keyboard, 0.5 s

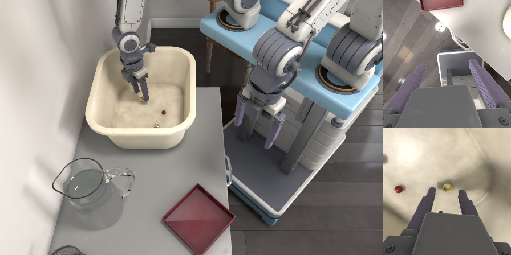R -177 781 691, 3 100 3, -71 0 70, 42. L 145 586 396, 0 100 0, -71 0 71, 80. Camera 822, 0 82 57, 100 0 0

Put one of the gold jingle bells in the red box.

R> f13
